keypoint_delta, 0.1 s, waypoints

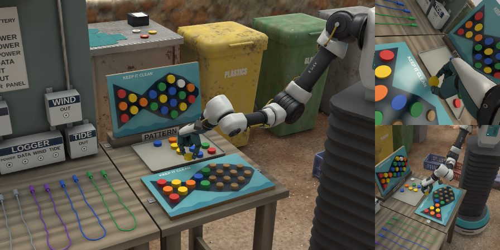R 9 788 1397, -1 100 0, -84 -1 54, 13, tips 15 27 124, 15 65 125, 7 44 66, -10 41 59, -21 40 53. Base. Camera 850, 0 44 90, 100 -1 0

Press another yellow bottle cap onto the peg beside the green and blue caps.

R521500476489500509510500495t501519495i503482494m500500498r500501499l500501499 B500500500
